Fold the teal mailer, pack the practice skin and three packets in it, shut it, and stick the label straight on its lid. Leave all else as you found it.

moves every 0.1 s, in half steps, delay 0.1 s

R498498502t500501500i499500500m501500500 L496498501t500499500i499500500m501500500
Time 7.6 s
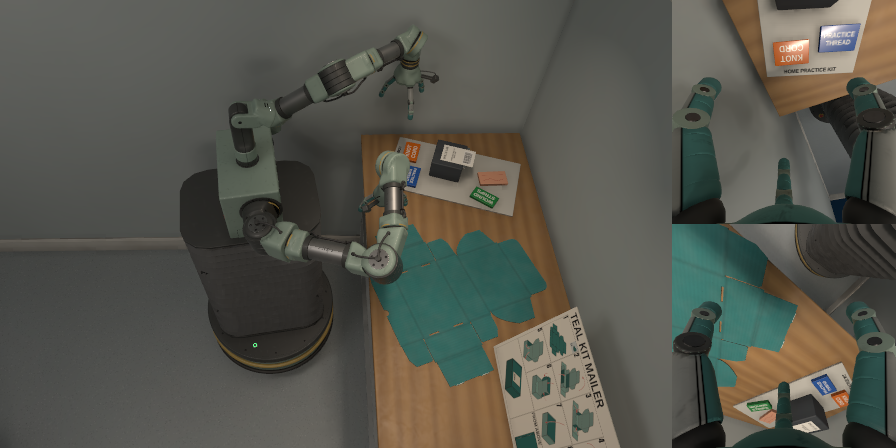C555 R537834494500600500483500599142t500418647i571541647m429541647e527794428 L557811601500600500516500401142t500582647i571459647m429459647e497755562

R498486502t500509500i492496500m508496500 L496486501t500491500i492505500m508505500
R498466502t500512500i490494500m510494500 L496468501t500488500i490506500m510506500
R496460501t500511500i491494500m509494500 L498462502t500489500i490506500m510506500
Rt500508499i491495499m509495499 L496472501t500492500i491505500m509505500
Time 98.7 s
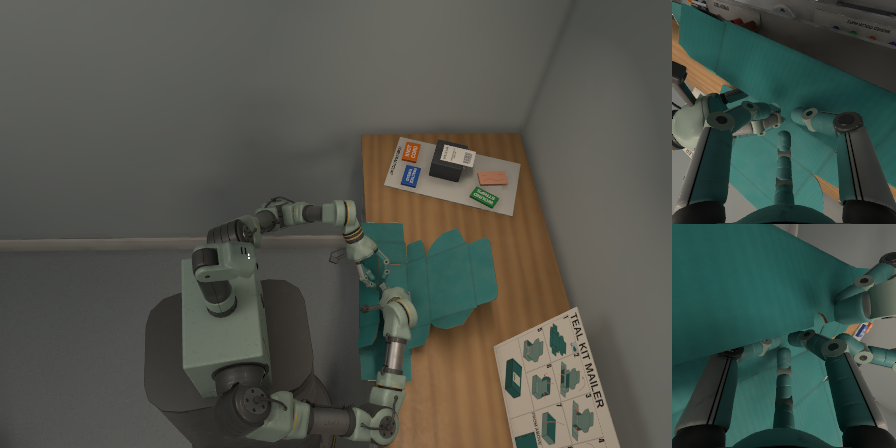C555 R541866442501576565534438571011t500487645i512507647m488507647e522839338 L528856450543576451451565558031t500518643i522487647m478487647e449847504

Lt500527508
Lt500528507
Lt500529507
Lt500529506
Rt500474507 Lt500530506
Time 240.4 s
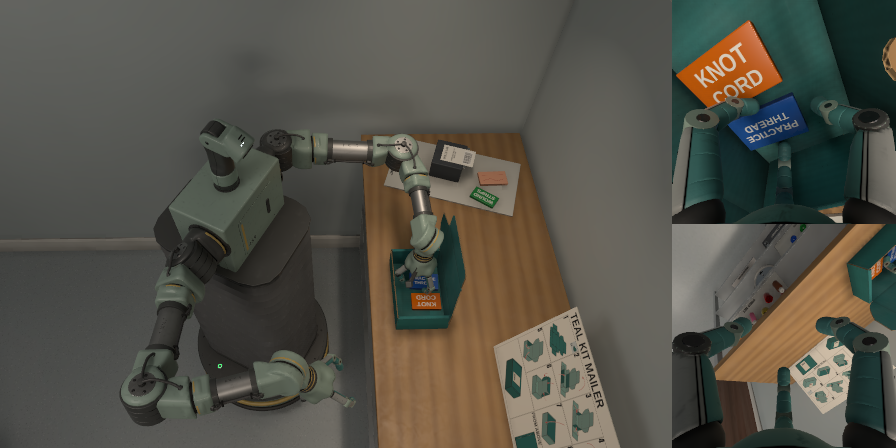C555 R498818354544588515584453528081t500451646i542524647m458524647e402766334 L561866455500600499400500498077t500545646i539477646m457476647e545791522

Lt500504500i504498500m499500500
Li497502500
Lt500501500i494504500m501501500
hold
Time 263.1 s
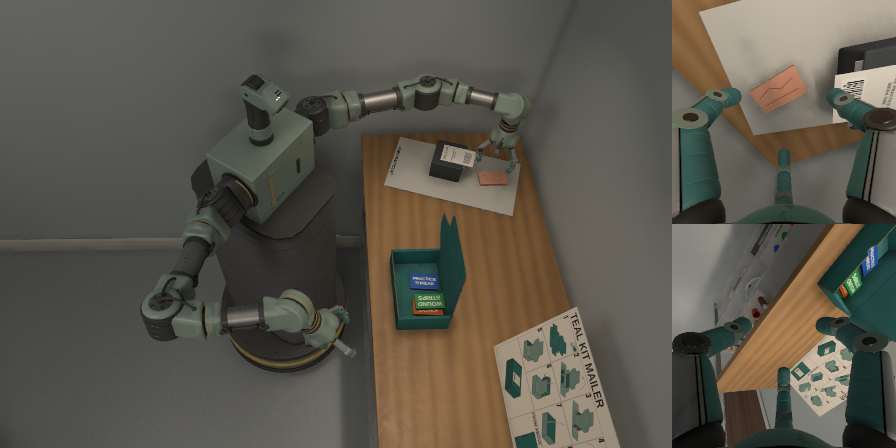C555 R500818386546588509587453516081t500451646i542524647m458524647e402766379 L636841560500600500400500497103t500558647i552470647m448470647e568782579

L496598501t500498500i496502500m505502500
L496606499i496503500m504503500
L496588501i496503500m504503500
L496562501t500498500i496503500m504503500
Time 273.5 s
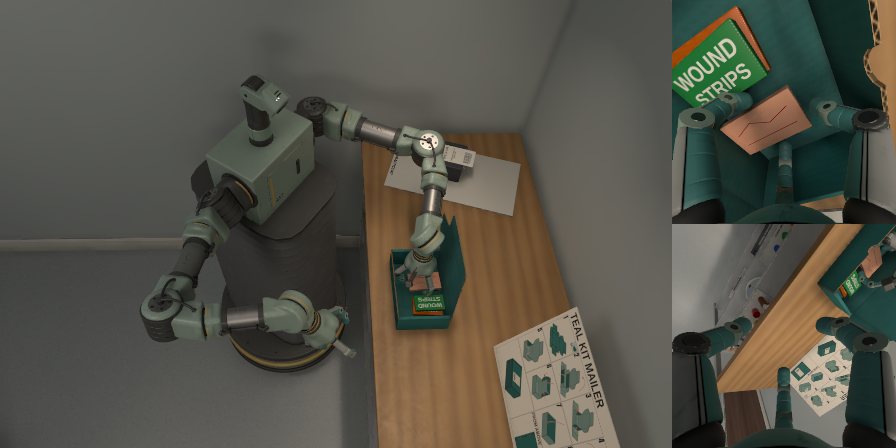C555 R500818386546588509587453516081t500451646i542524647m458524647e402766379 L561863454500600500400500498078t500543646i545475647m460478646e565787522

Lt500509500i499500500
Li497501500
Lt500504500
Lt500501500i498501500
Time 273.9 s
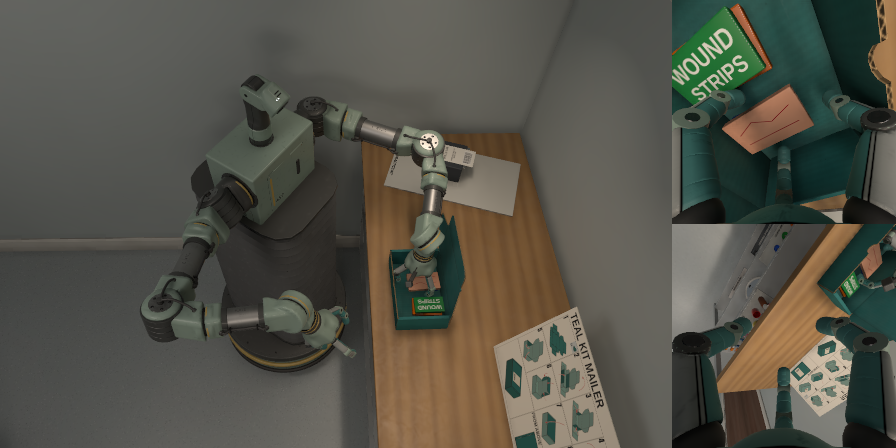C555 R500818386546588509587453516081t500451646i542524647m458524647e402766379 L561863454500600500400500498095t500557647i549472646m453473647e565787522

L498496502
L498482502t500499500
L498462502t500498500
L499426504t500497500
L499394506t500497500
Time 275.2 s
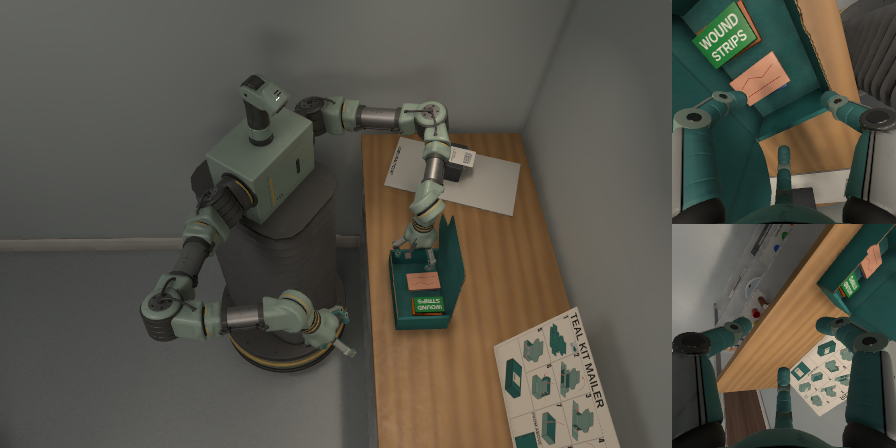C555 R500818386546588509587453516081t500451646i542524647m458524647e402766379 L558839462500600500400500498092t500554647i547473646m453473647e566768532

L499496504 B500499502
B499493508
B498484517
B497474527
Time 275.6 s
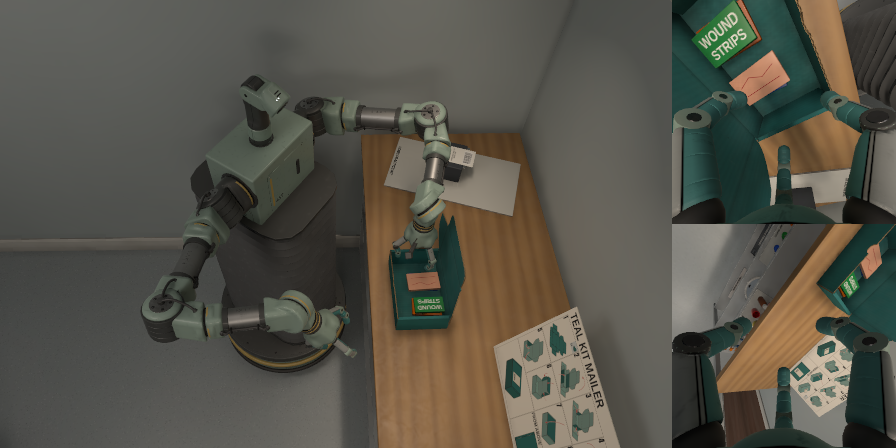C555 R501818386546588509587453517081t500451646i542524647m458524647e403766378 L558839463500600500400500497092t500554647i547473646m453473647e565768532

B497465537
B497458546
B497451553
B496446558
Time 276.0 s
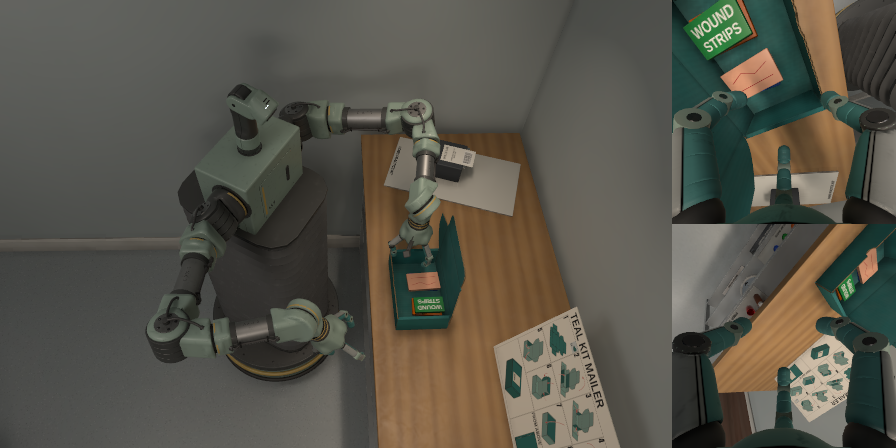C555 R505818382545588514584453526081t500451646i542524647m458524647e409766363 L554838465500600500401500486092t500554647i547473646m453473647e554768534

B496442562
B496440565
B496439566
B496439565
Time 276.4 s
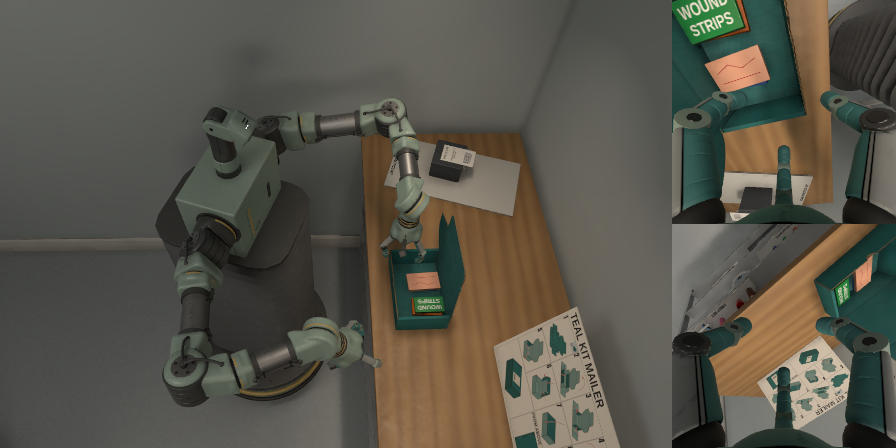C555 R515818376541588522578453541081t500451646i542524647m458524647e423766340 L547838467500600500405500468092t500554647i547473646m453473647e534768535

B496441563
B497446559
B497452553
B497458546
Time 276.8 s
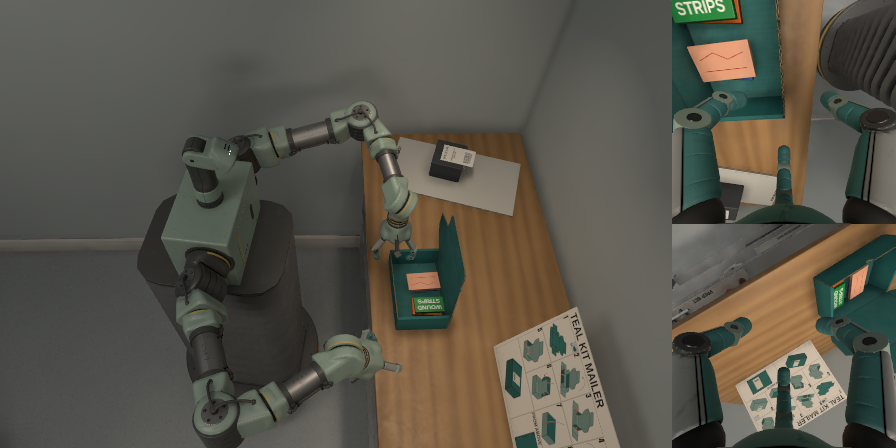C555 R525818371536588530569453555081t500451646i542524647m458524647e442766320 L540838466500600500413500451092t500554647i547473646m453473647e514768532

B497465537
B497474528
B498484518
B499493508
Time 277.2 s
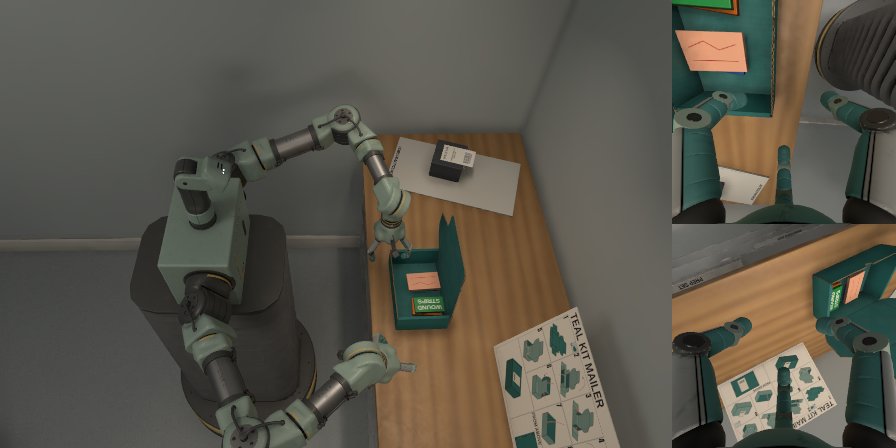C555 R532818370533588534562453563081t500451646i542524647m458524647e456765309 L536839466500600500419500441092t500554647i547473646m453473647e502769529

hold
hold
hold
hold
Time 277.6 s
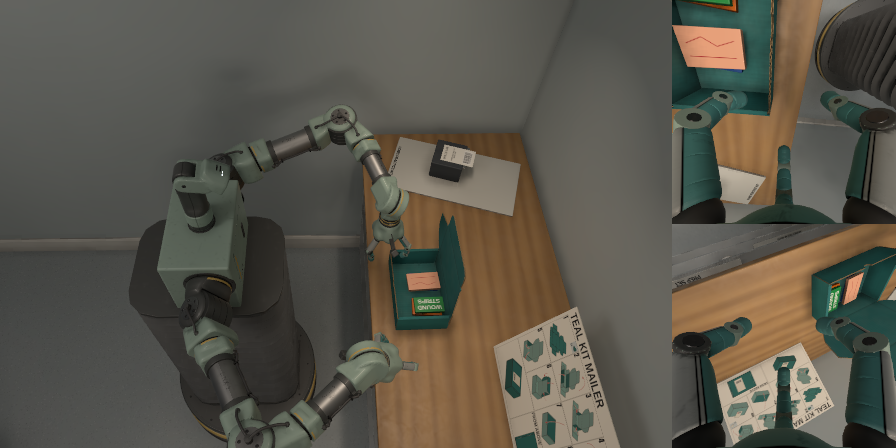C555 R533818371532588534561453564081t500451646i542524647m458524647e457765308 L535839467500600499420500440092t500554647i547473646m453473647e500768528

hold
hold
hold
hold
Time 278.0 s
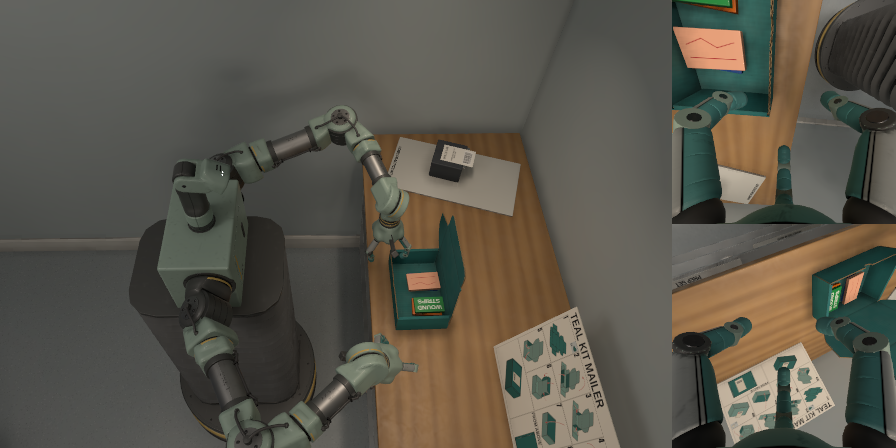C555 R533818370532588534561453564081t500451646i542524647m458524647e457766308 L535838467500600500420500440092t500554647i547473646m453473647e501768528

hold
L498498500498502500500
L496496497493504503500
L497492493485508506500
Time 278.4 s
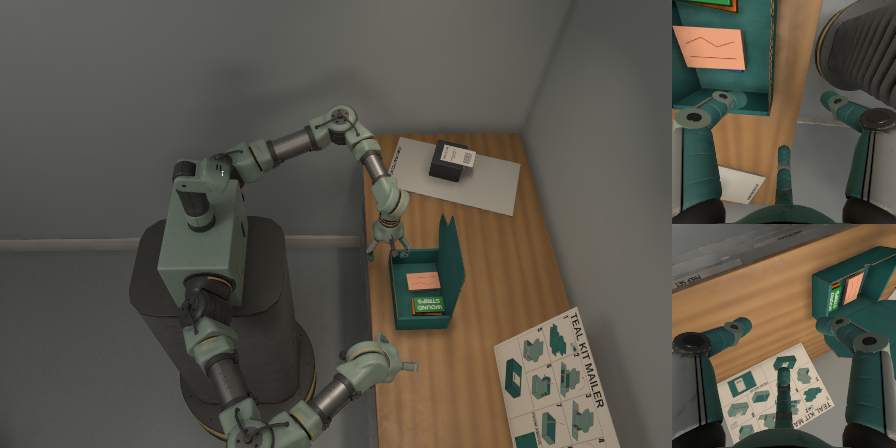C555 R533818371532588534561453564081t500451646i542524647m458524647e457766308 L535839467500600500420500440092t500554647i547473646m453473647e501768528

L497486491474512510500
L500480490464516510500
L504472490454520509500
L509464493444522507500
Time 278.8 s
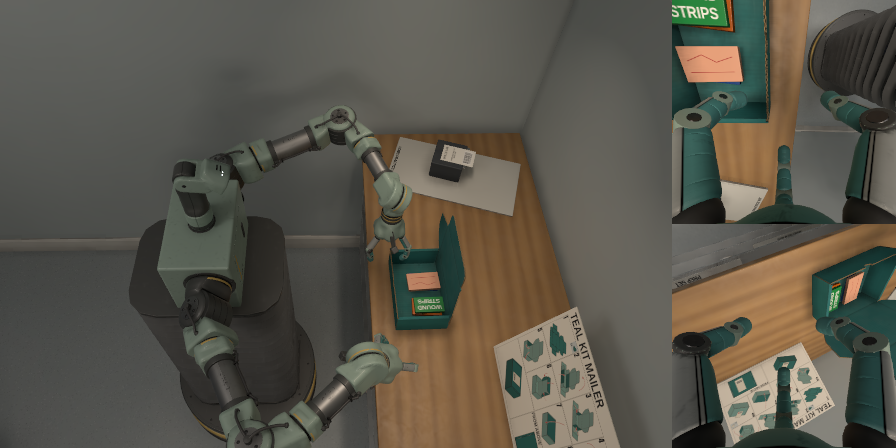C555 R533818370532588534561453564081t500451646i542524647m458524647e457766308 L535837465495599487417489446092t500554647i547473646m453473647e500772532

L516452501437524502500
L524442512430522495500e472556562
L532432525427520486500e465556565
L540424543426516478500e459554566
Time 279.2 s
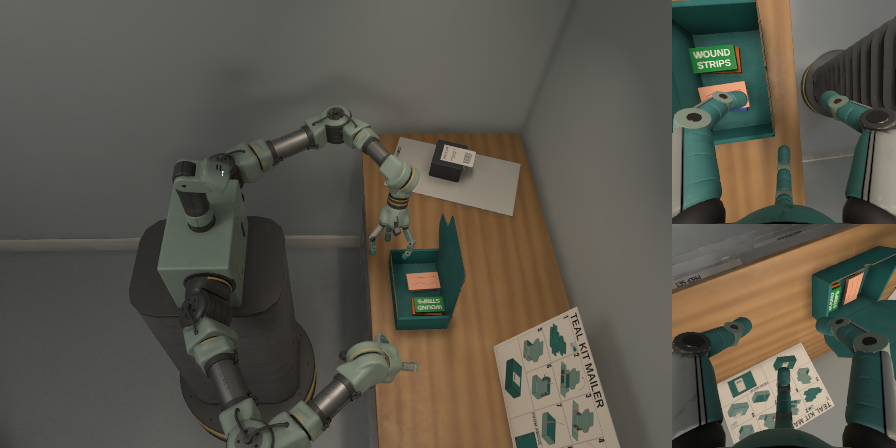C555 R533818371532588534561453564081t500451646i542524647m458524647e457766308 L537830463489589456411471464092t500554647i547473646m453473647e496781541

L545418560428512468500e455554566
L547416574433506463500
L545418586438500458500
L542422592446496457500
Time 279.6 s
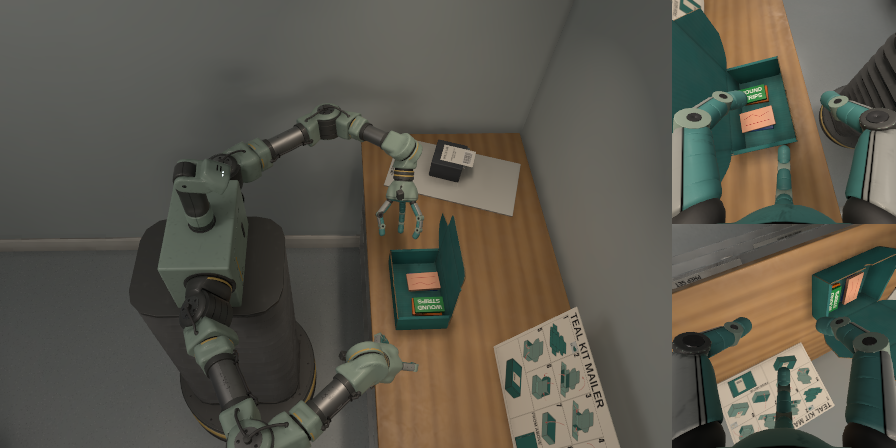C555 R533818371532588534561453564081t500451646i542524647m458524647e457766308 L545816470496565424405474483092t500554647i547473646m453473647e489789553

L538430593456492459500e455534543
L531440586465490462500e462524535
L523450574473490467500e469516528
L513464557482492475500e479512519
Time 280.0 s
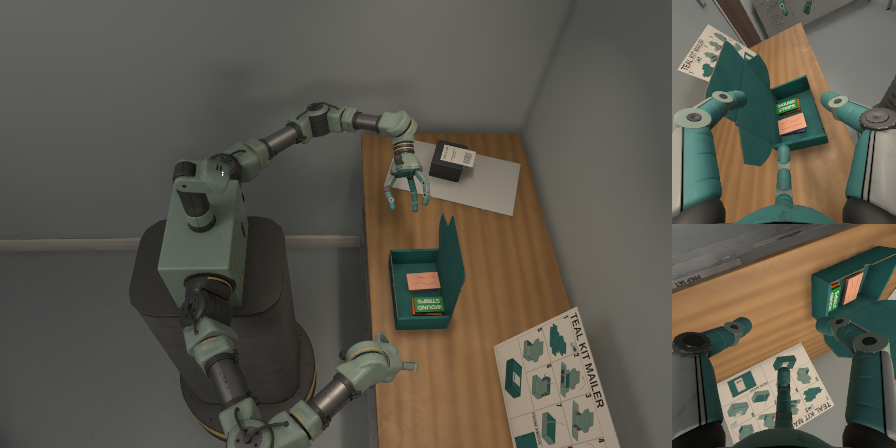C555 R533818371532588534561453564081t500451646i542524647m458524647e457766308 L552804485511541409401493485092t500554647i547473646m453473647e481795561

L507476533488496484500
L501488516
hold
hold
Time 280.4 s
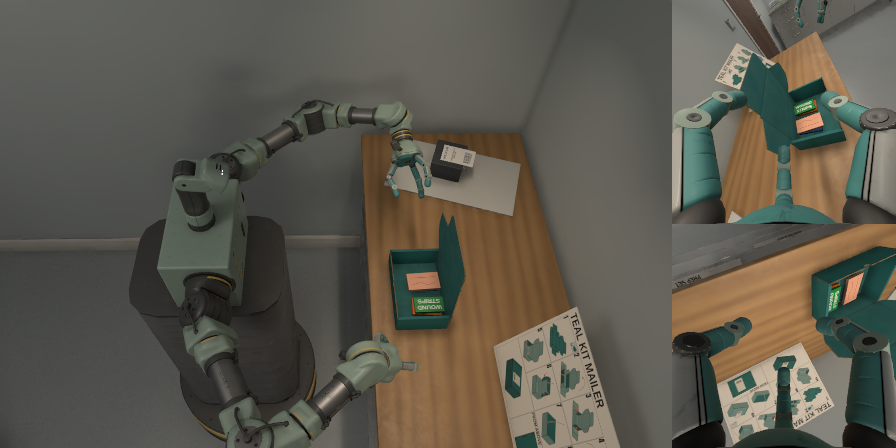C555 R533818371532588534561453564081t500451646i542524647m458524647e457766308 L555799492519531407402503482092t500554647i547473646m453473647e477797564

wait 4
L496496497
hold
hold
hold
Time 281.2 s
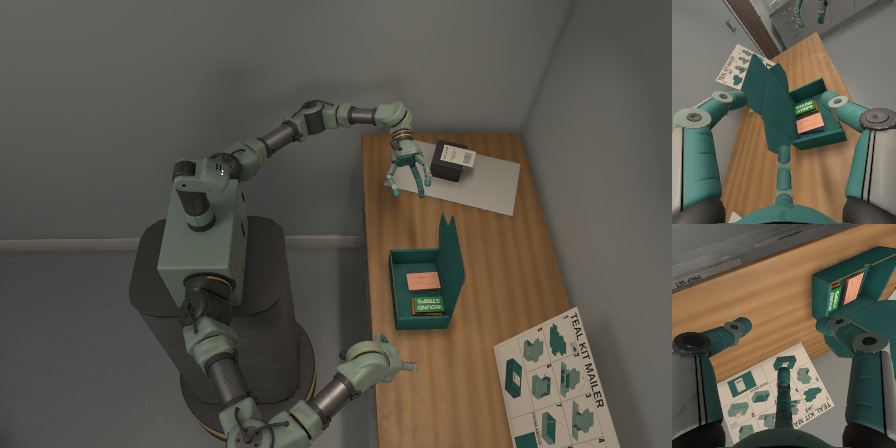C555 R533818371532588534561453564081t500451646i542524647m458524647e457766308 L555799492519531407402503482092t500554647i547473646m453473647e477797564

L498498500
hold
R497498504502500500500
R498498510504498499500
R499496516506496499500
R500496524511494498500
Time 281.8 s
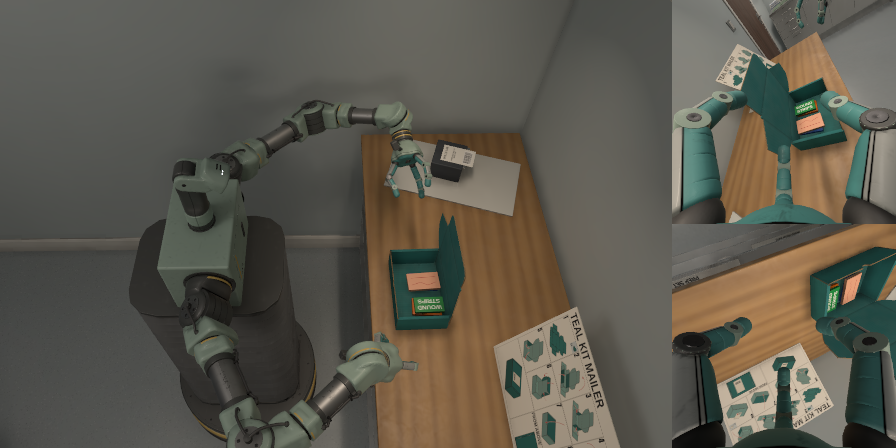C555 R533818372532588535561452564081t500451646i542524647m458524647e457766308 L555799492519531407402503482092t500554647i547473646m453473647e477797564

R501494533513492496500
R504494541517492497500
R505490547521490495500
R506488554525490494500e515506506
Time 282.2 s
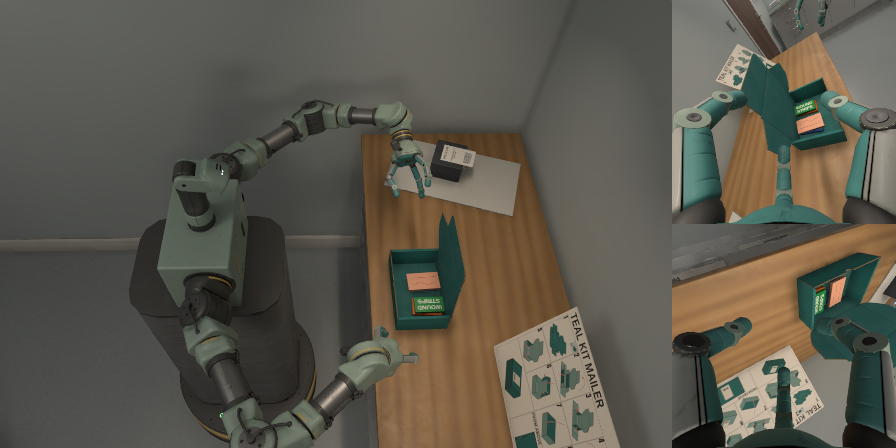C555 R534818377532584543557446562081t500451646i542524647m458524647e458767308 L555799492519531407402503482092t500554647i547473646m453473647e477797564

R507486560527490494500
R508482564530490493500
R510478566534490491500
R511474569538492490500e521518507
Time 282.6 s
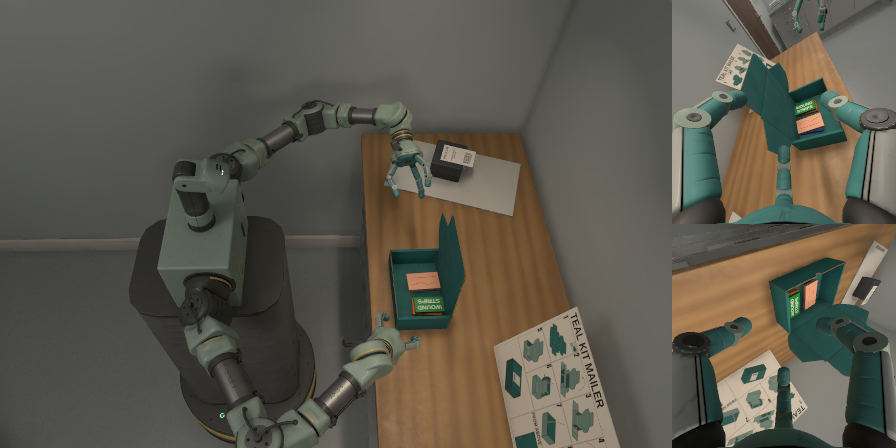C555 R535815388531575558551435556081t500451646i542524647m458524647e461768309 L555799492519531407402503482092t500554647i547473646m453473647e477797564

R513468569540494490500e525520510
R518462568542498488500e526520512
R522458564544502489500e525526510
R527456559546506489500e525530510
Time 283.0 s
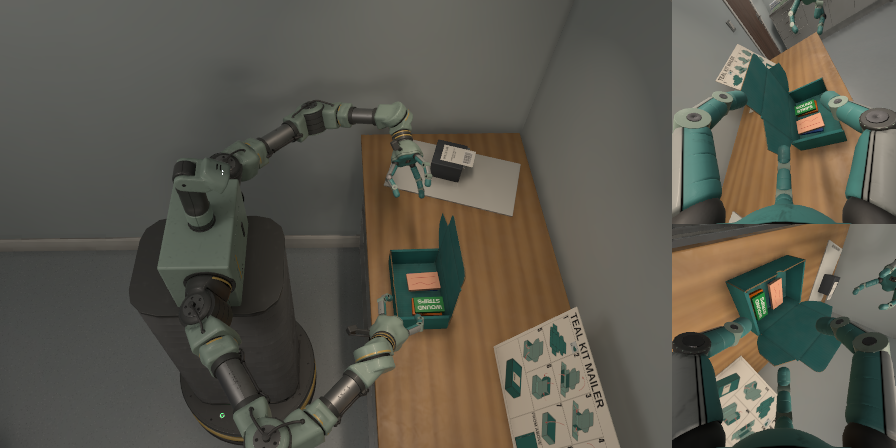C555 R538810400533558574546421541081t500451646i542524647m458524647e464771310 L555799492519531407402503482092t500554647i547473646m453473647e477797564

R532454552546508489500e525530510
R536454544546512491500e526532512
R541454535544516491500e524530512
R544454527542520492500e524536512
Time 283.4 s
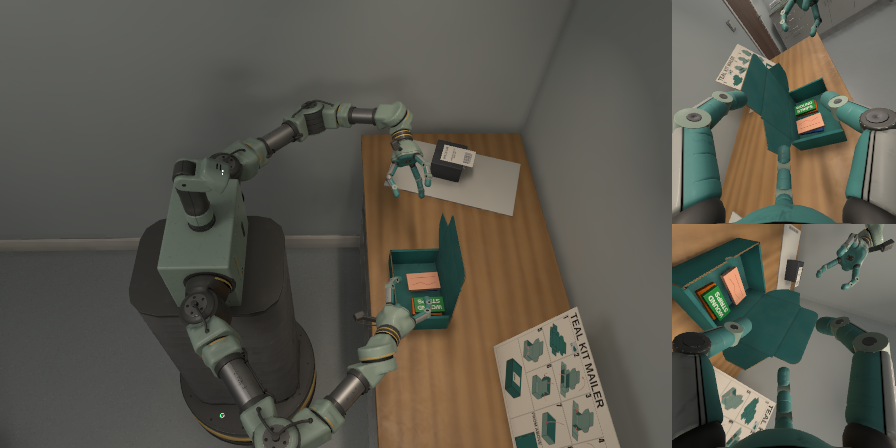C555 R544802409540535585543411517081t500451646i542524647m458524647e467776312 L555799492519531407402503482092t500554647i547473646m453473647e477797564

R546458517539522494500e522536512
R547462509537524496500e524538514
R548468502533524499500e520538511
R547474497530524501500e520536513 Le505502495
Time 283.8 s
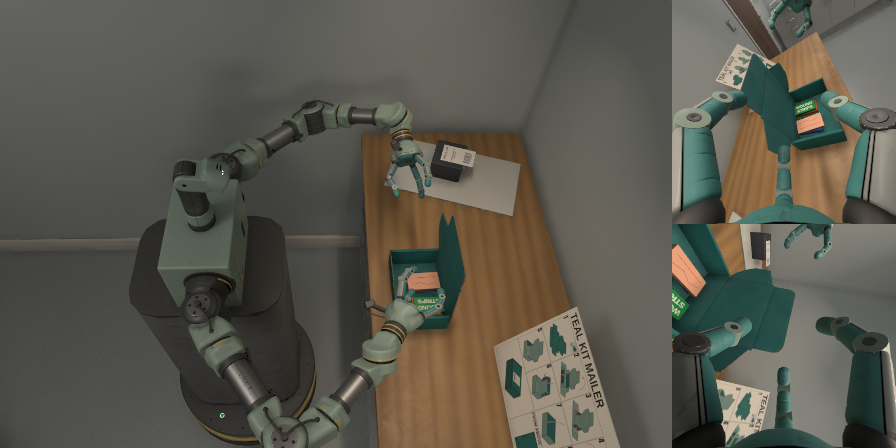C555 R553795412551514585540409491081t500451646i542524647m458524647e471781313 L555799492519531407402503482092t500554647i547473646m453473647e477797564

R546480493526524504500
R544488489521524505500
R542494488519524509500
R538500488517522511500e518534515 Le505502495
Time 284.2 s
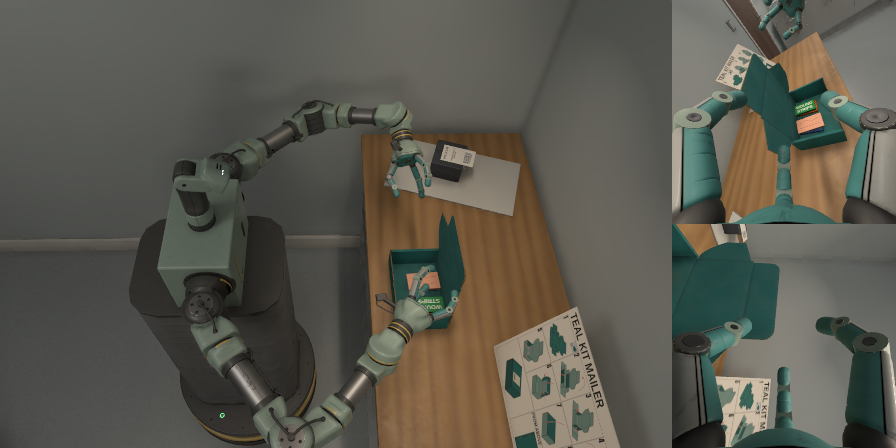C555 R561792411562504578540413473081t500451646i542524647m458524647e473785315 L555799492519531407402503482092t500554647i547473646m453473647e477797564

R534506489514520512500e518532515
R532516489510518516500e516538515
R528524490507516517500e516532515
R523530494505514521500e514536514
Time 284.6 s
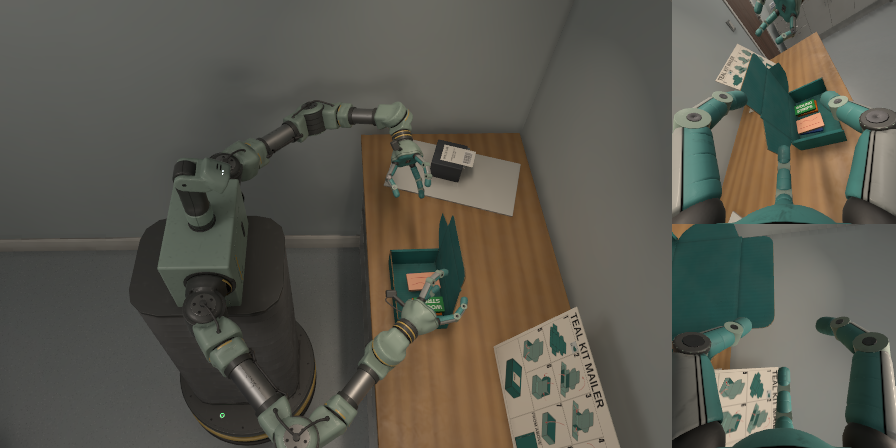C555 R568793409571503571543418461081t500451646i542524647m458524647e476790317 L555799492519531407402503482092t500554647i547473646m453473647e477797564

R519538495502512523500e514530514
R512542498502508525500e512532514
R508548501498506526500e514532516
R501550504494502527500e515532519
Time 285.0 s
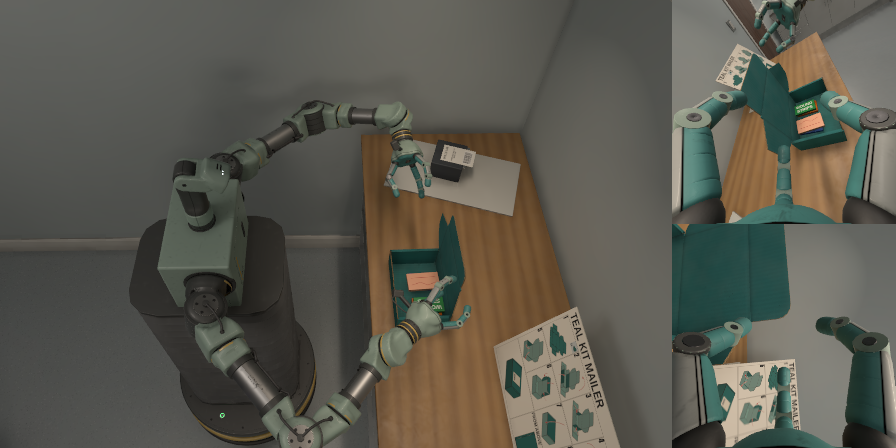C555 R572800408574512566550425457081t500451646i542524647m458524647e477796319 L555799492519531407402503482092t500554647i547473646m453473647e477797564

R497552508489498529500e517532521
R488554510483492528500e515534521
R480556511476486527500e515532521
R470554509468480523500e517530523
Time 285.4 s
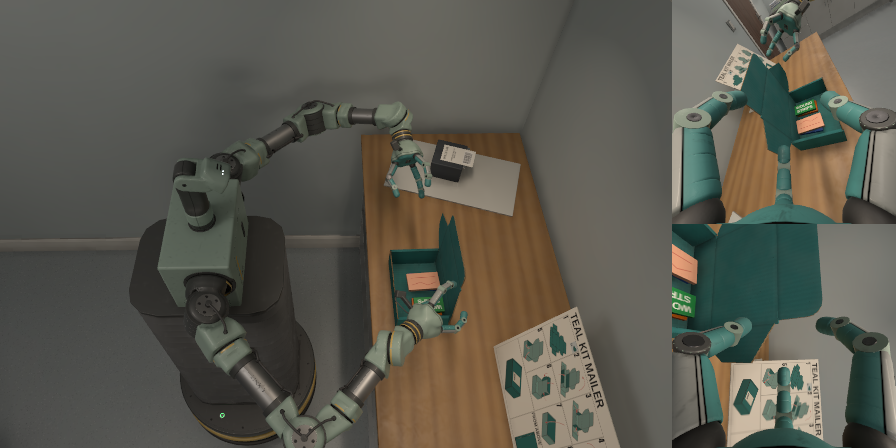C555 R571810409570528566563431463081t500451646i542524647m458524647e479801321 L555799492519531407402503482092t500554647i547473646m453473647e477797564

R465548507463474518500e517526523
R459540504459468514500e515528523
R456532499460464510500e515524523
R452526494461462506500e515522523
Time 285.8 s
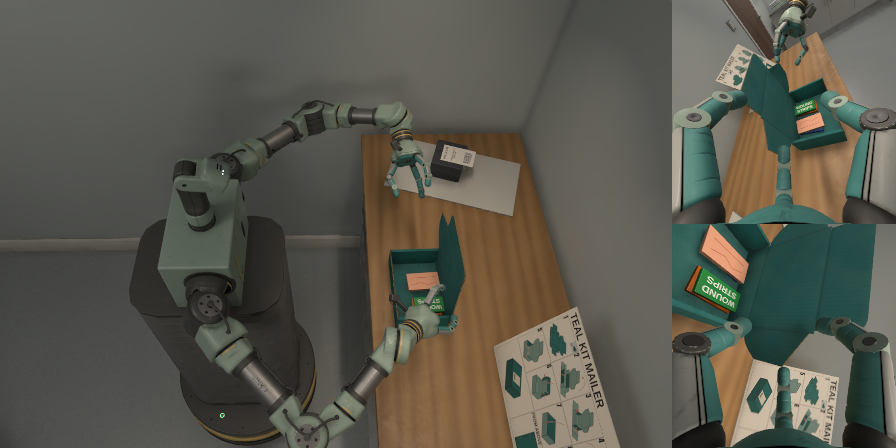C555 R566819410556549567573433488081t500451646i542524647m458524647e481806324 L555799492519531407402503482092t500554647i547473646m453473647e477797564

R451522488463460504500e515520523
R452518486465456503500e515520523
R450516484467454501500e515520523
R450512482470452497500e513518520
